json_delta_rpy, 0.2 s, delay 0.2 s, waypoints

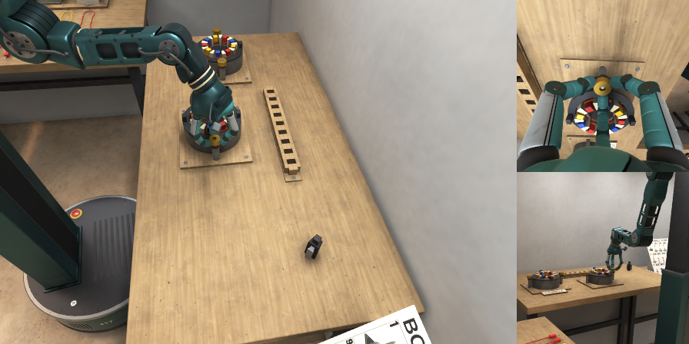R 480 -154 88, 0 0 -100, -81 58 0, 26, tips 0 -22 152, 19 11 152, -18 11 152. Base. Camera 387 -712 665, 22 58 -78, 95 -30 5

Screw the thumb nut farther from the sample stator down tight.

{"arm": {"position": {"x": -0.4, "y": 0.3, "z": 0.0}, "rotation": {"roll": 0.0, "pitch": 0.0, "yaw": -16.3}, "grip": 0.06, "thumb": {"thumb_x": 0.0, "thumb_y": 10.3, "thumb_z": -5.0}, "index": {"index_x": -12.4, "index_y": -7.5, "index_z": -7.0}, "middle": {"middle_x": 13.5, "middle_y": -8.0, "middle_z": -7.5}}}
